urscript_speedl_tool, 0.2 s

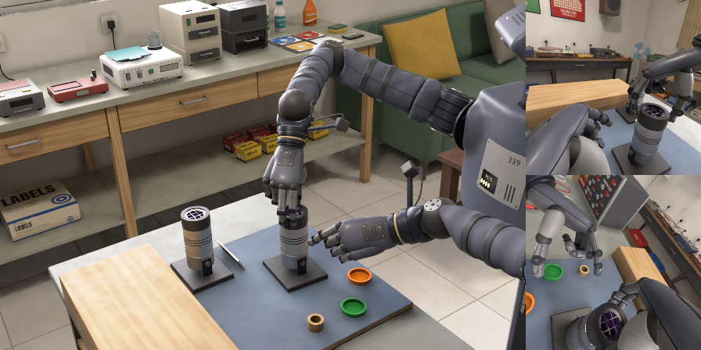R 33 647 1055, 0 100 0, -29 0 -96, 53, tips 15 12 124, 24 80 126, 6 80 125, -9 40 59, -21 41 54. L 114 668 977, -38 68 62, 92 19 35, 58, tips 15 3 124, 15 -97 126, 6 -44 74, -10 -41 66, -21 -39 60. Camera 814, -2 47 88, 100 5 0

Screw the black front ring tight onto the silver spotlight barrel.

speedl(in_tool([-0.002, 0.000, 0.000, 0.00, -0.01, 1.53]), a=5) # right
rq_move(152) # right
set_thumb([0.000, 0.000, 0.000]) # right
set_index([0.000, 0.000, 0.000]) # right
set_middle([0.000, 0.000, 0.000]) # right
set_ring([0.000, 0.000, 0.000]) # right
set_little([-0.003, -0.001, -0.007]) # right
speedl(in_tool([0.000, 0.000, 0.000, 0.00, 0.00, 0.00]), a=5) # left
rq_move(100) # left
set_thumb([0.000, 0.000, 0.000]) # left
set_index([0.000, 0.000, 0.000]) # left
set_middle([0.000, 0.000, 0.000]) # left
set_ring([0.000, 0.000, 0.000]) # left
set_little([0.000, 0.000, 0.000]) # left
